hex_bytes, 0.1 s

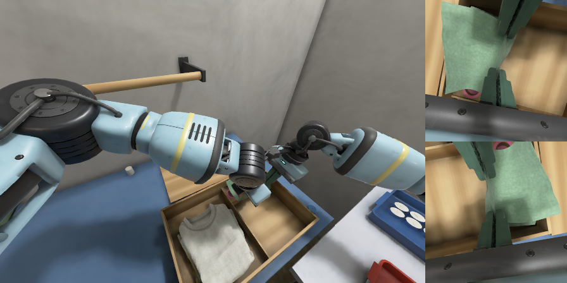R 183 407 296, -39 92 -4, -48 -16 86, 2. L 119 407 260, 23 93 30, 49 15 -86, 3. Base. Head 0 38. Camera 481, 0 61 79, 100 0 0

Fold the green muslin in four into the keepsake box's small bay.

7F37728258247FD80FFFF7F389582A7DC7FA7F4F34800800800800800
